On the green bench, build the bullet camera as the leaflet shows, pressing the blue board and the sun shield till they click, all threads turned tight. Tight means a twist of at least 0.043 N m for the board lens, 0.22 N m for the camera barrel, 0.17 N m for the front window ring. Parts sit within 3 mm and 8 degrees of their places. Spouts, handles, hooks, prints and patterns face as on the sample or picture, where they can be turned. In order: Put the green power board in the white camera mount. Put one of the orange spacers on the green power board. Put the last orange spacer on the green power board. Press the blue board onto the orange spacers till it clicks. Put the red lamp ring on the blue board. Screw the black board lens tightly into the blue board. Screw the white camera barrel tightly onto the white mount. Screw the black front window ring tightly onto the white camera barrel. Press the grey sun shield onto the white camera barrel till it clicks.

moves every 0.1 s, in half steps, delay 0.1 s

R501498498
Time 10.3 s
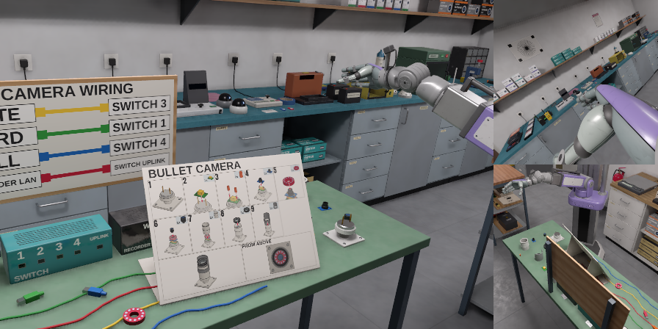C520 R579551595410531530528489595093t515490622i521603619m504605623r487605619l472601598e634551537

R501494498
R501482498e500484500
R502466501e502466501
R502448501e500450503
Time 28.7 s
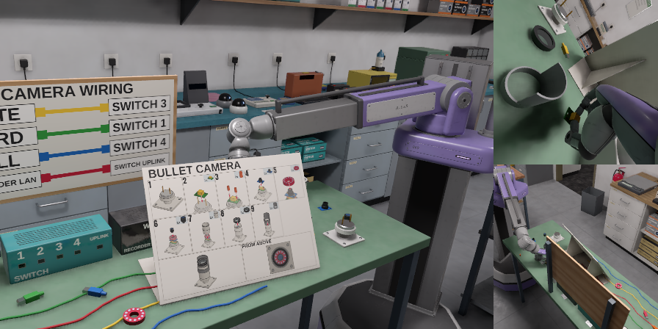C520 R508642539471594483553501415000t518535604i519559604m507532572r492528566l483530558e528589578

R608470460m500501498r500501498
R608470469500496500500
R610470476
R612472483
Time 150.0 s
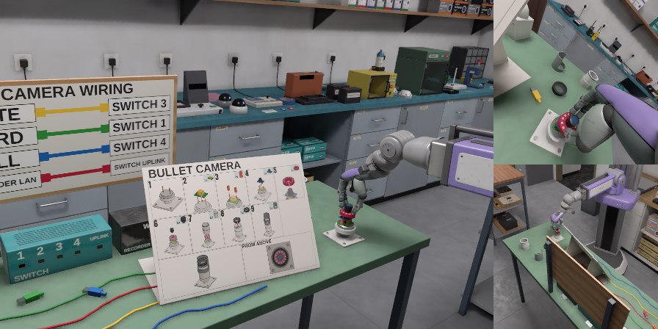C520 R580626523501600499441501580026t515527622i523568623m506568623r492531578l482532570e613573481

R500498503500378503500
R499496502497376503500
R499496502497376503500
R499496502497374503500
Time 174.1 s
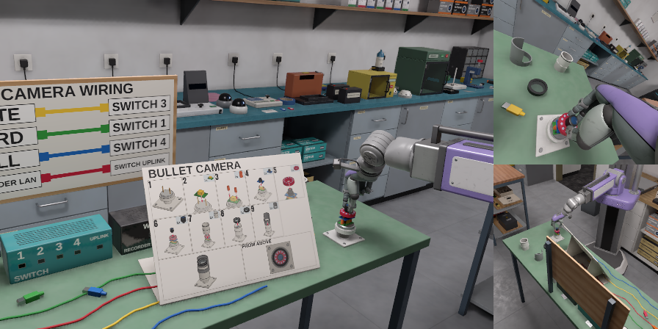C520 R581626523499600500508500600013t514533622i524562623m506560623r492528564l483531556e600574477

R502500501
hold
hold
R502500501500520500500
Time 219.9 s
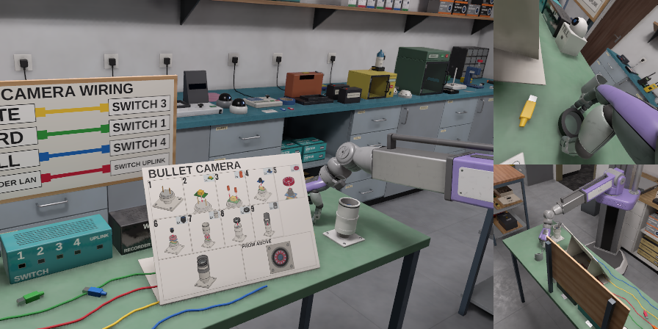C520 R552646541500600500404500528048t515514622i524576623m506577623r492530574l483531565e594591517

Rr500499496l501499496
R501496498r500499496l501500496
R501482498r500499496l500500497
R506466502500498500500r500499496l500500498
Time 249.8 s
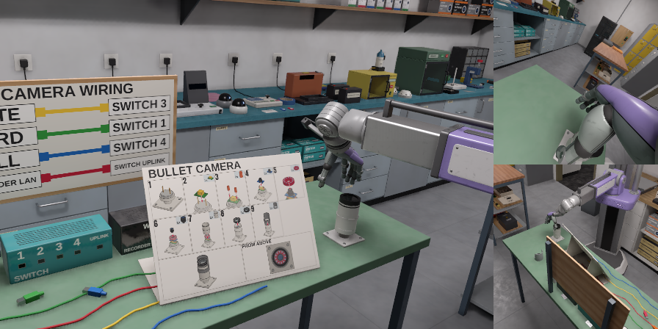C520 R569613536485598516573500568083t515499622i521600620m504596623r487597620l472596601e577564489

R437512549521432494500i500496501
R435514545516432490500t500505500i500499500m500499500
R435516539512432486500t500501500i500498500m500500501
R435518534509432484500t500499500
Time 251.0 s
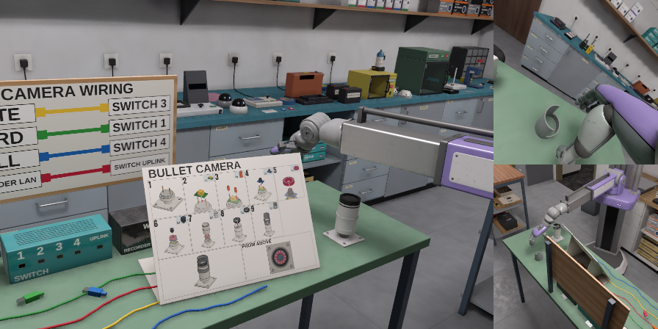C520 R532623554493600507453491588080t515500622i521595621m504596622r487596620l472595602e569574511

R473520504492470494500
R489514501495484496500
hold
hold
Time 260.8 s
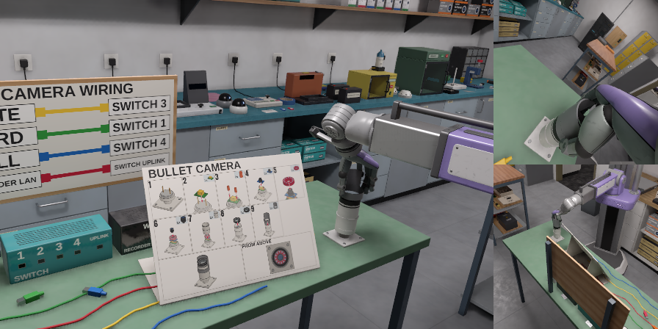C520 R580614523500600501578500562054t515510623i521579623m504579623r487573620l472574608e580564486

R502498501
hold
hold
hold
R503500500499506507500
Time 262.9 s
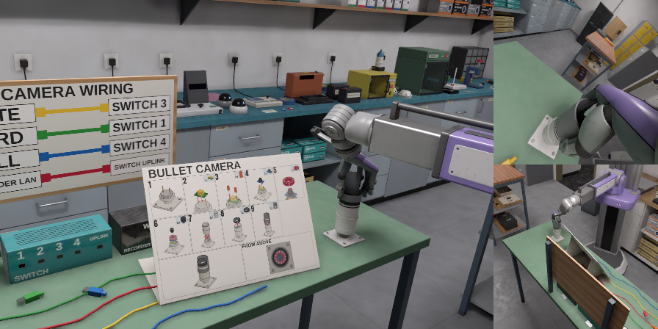C520 R580616524496600499582504557054t515510623i521579623m505579623r487572619l472574608e580565489

hold
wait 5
R500504500
R500498500
R502492501
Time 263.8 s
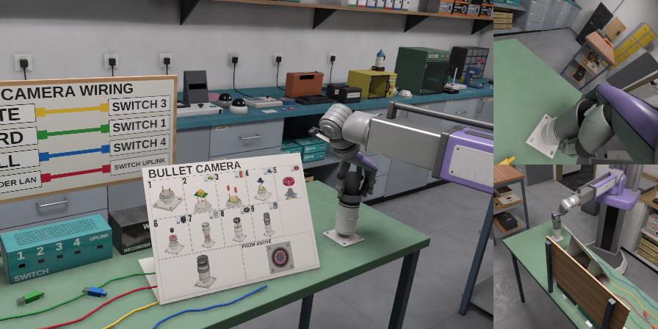C520 R580616524498600497582503557054t515509623i521578623m505579623r487572619l472574608e579565490

R502486501
hold
hold
hold
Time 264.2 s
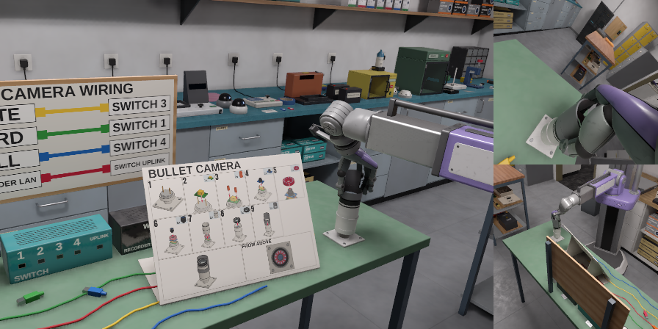C520 R580614524497600496582504557054t514510623i521579623m505579623r487572619l472574608e579563490

hold
Rt500520495r500498500
hold
R501498498
hold
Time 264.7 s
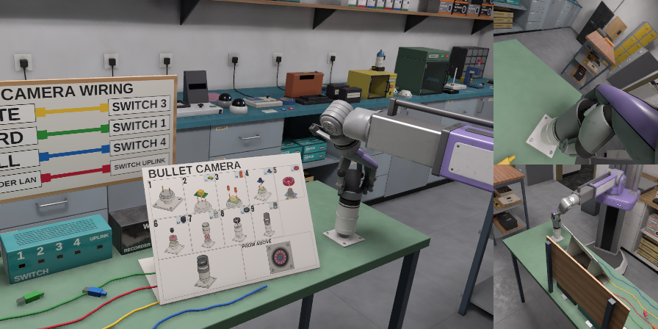C520 R580614524497600496582504557054t515510623i521579623m505579624r487572620l472574608e579563490

hold
R505498497506494502500
R507498495510488506500
R509500492515488510500
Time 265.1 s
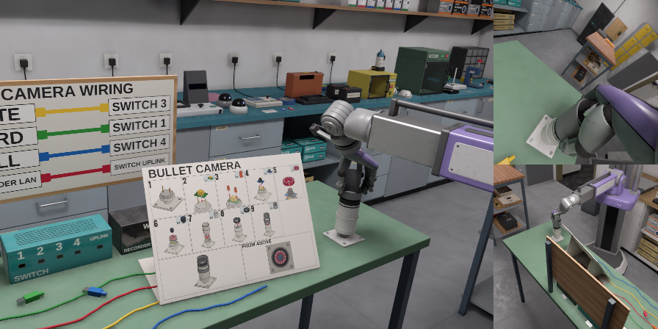C520 R580614524497600498581504559054t515510623i521579623m505579624r487572620l472574608e580563489

R506502492517494511500
R505504494
R503504500506500505500
hold
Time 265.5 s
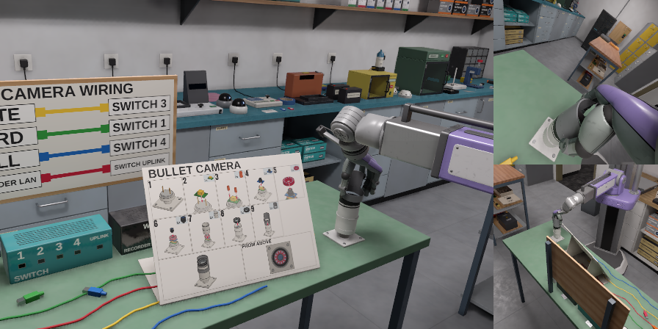C520 R581615523491599506578503562054t515510623i521579623m505579624r487572620l472574608e585564483

R500502503
R497500503
R497502503498500499500
R500502503495500496500
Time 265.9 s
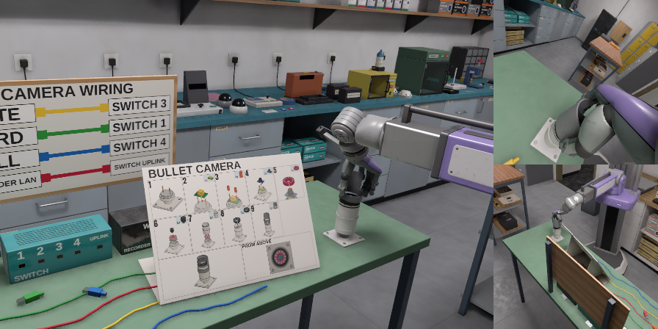C520 R581615524490599507578504562054t515510623i521579623m505579624r487572620l472574608e585565483

R500504503494500495500
R500506503491500492500
R499508502489500491500
R499506502488500490500
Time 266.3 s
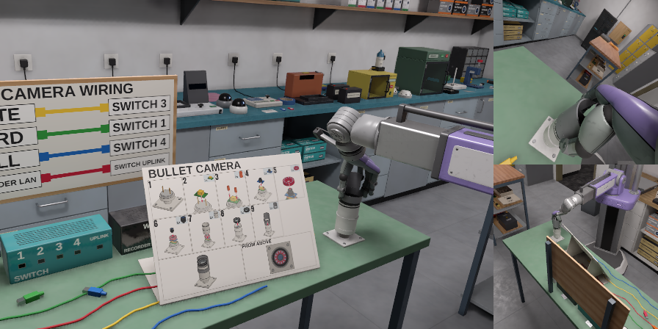C520 R580616524494600502578503562054t515510623i521579623m505579624r487572620l472574608e583565485

R500504500489500491500
R502502501
hold
hold
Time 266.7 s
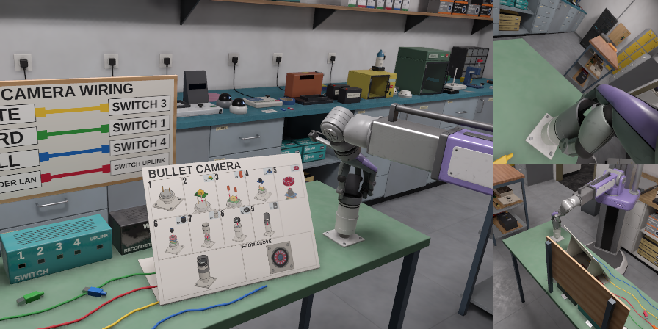C520 R580617524499600496578503562054t515510623i521579623m505579624r487572620l472574608e580566489

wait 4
R501510498t501531491i499483498m500481495
R501522498t503542485i499477496m500477493r500497499
R503532500t503542485
R502534501t502542485i499476496r501496499
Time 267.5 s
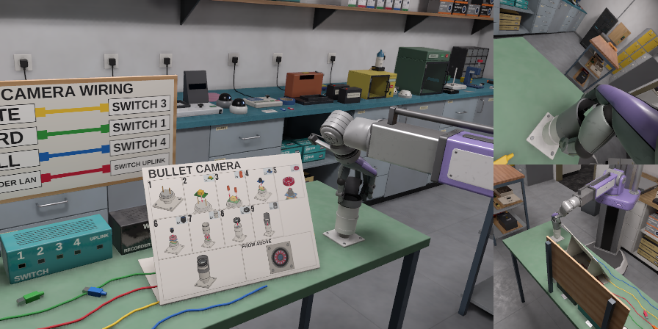C520 R580620524499600496578503562053t516511623i521579623m504579624r487572620l472574608e580568489

R503536500r501495499
R500534500
R501528498
R501522498
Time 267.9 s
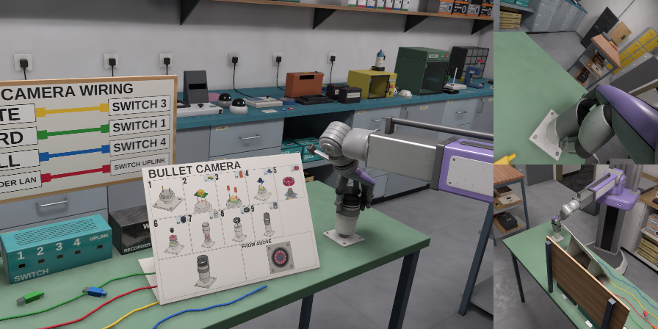C520 R580627524499600496578503562053t517511623i520579623m504579624r487572619l472574608e580574489

R503518500
R502524501t500542484
Rt502543484i500476496m501481495r500495499
R500522500
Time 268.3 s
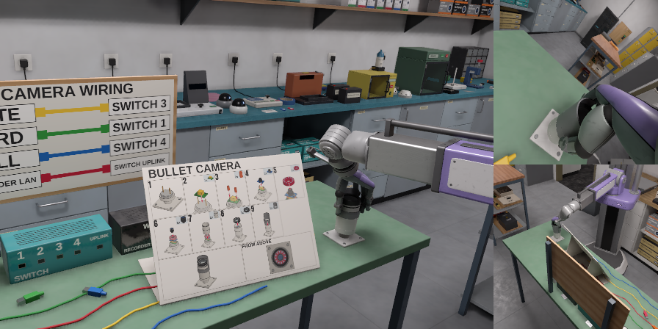C520 R580628524499600497578503562053t517511623i520579623m504579623r487571619l472574608e580575489

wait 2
R500528500
R500532500
R502532501
R502532501
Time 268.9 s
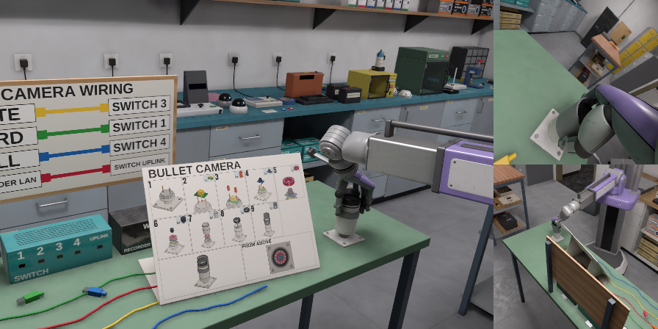C520 R580629524499600497578503562052t518511623i521579623m504579623r487571619l472574608e580576489

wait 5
R502520501
R502510501
R502502501
R502494501
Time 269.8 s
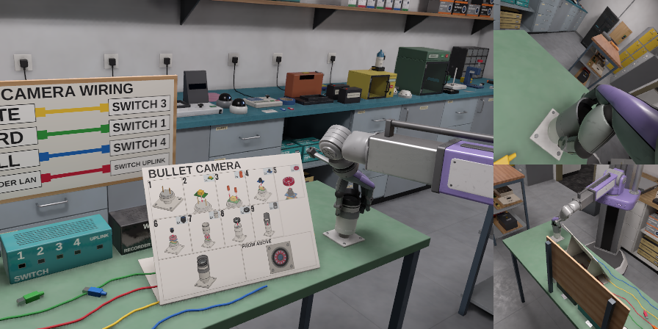C520 R580628524499600496578503562053t518511623i521579623m504579623r487571619l472574608e580575489

R502492501
hold
hold
hold
hold
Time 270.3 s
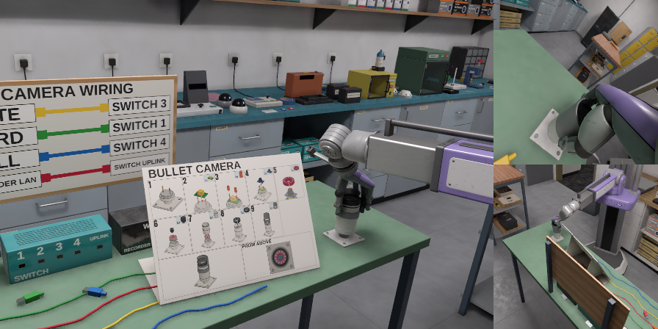C520 R580628524499600496578503562053t518511623i521579623m504579623r487571619l472574608e580575489

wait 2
Rt500524495i500488499m500490498r500498500
Rt501500500i500499500m500499500r500499500
Rt500499500i500501500m500501500r500501500l500501500
hold
Rt500501500i500501500m500501500r500501500l500502500
Rt500500499i500501500m500501500r500502500l500502500
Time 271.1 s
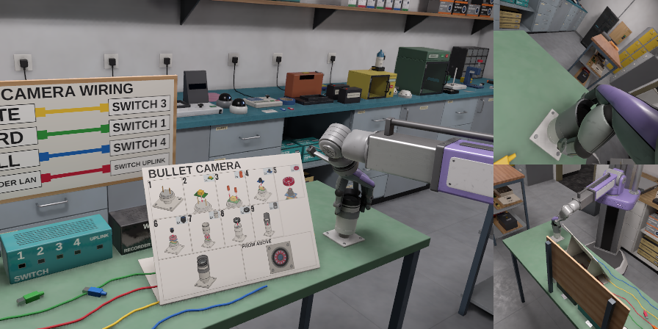C520 R580628524499600496578503562058t517508624i521581623m503581624r487573620l472575608e580575489

Rt500497499i500505500m500505500r500505500l500505499
Rt499495498i500507500m500507499r500512500l500509498
Rt498495499i500509499m500509499r500514500l500511497
Rt498498499r501512500l500509498
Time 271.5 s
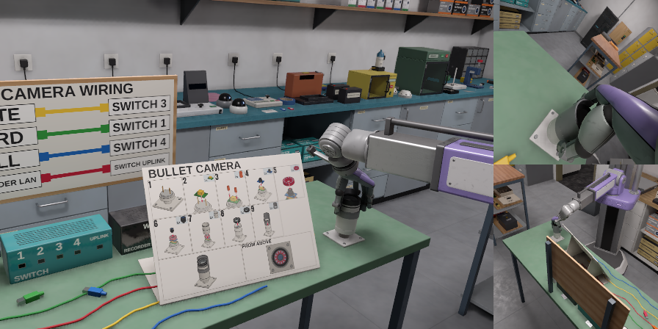C520 R580627524499600496578503562068t517504622i521587623m503587623r487581620l472582606e580574489

Rt499501500m501502500l500506498
Ri500500501m501499500
Ri500498500
Rm500499500
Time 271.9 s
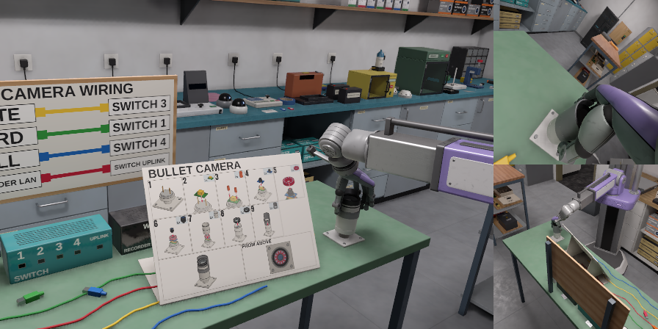C520 R580627524499600496578503562071t515505622i521591622m504590623r488590620l472590604e580574489

Ri500499500
Rt500501500
hold
R501496498t499499500i500501500m500501500r500501500l500502499
R501480498t499495500i500504499m500505500r500505500l500504498
R501460498t500492500i500507499m500508500r500508500l500506497
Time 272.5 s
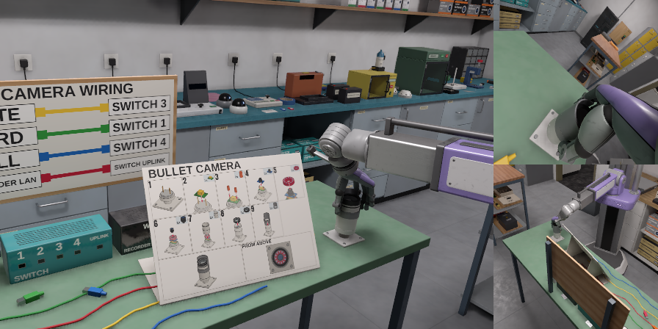C520 R580627524499600496578503562070t515505622i521591622m504590623r488591620l472591604e580574489

R503432500t500490500i500509498m500510500l500507496
R503410500500498500500t500492500i500508498m500508500r500507500l500506497
R511402491502480501500t500495500i500504499r500505500
R518408479502460501500l500501500
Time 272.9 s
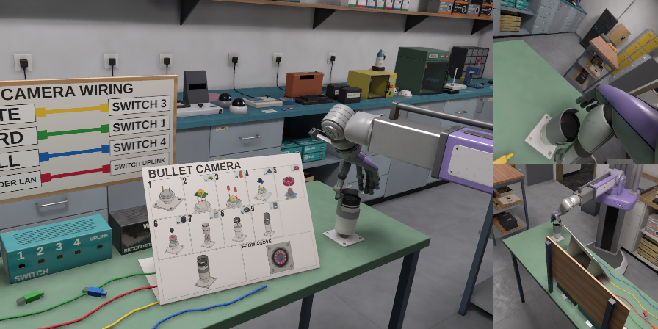C520 R580614524499600496578503563092t515494622i521601620m504601623r488601620l472599600e580565488

R529418467504442501500
R530430462504436501500
R528442464504440501500l500501500
R525454471503448500500
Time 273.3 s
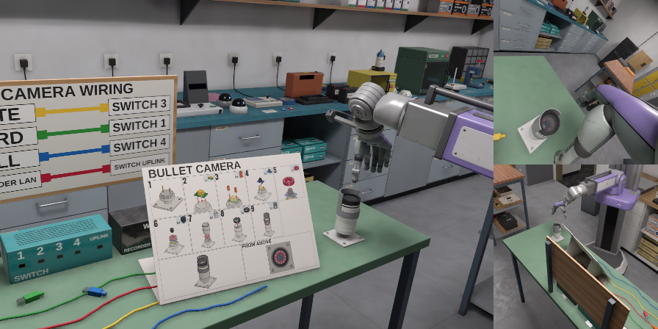C520 R585598518499600498549502587093t515493622i521601620m504602623r488603620l472599600e591552478

R518472479503462500500
R512488486503476500500
R507496495
hold
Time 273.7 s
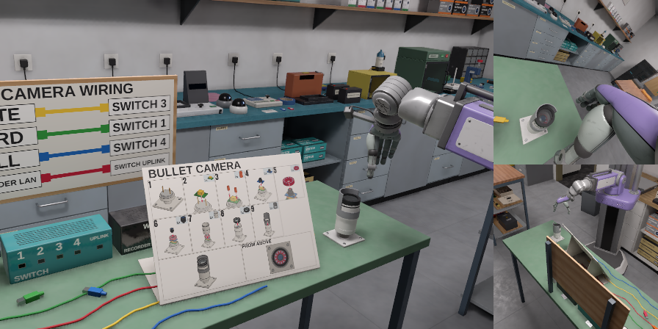C520 R588594514500600500528500596093t515493622i521601620m504602623r488603620l472600599e602548470

hold
hold
hold
hold
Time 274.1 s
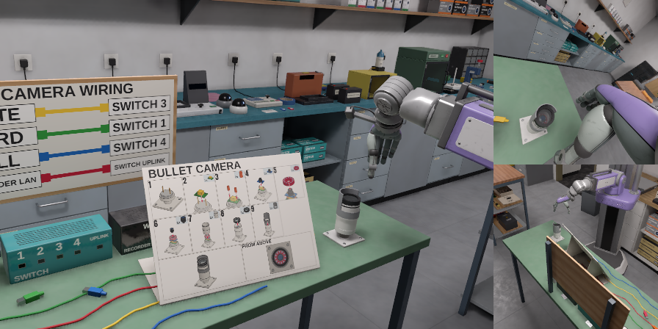C520 R588594514500600500527500596093t515493622i521601620m504602623r488603620l472600599e602548469

R500500500
hold
hold
hold
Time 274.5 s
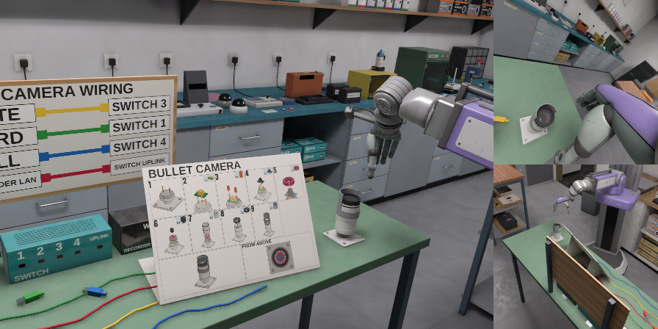C520 R588594514500600500528500596093t515493622i521601620m504602623r488603620l472600599e602548470

hold
hold
hold
hold
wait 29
done
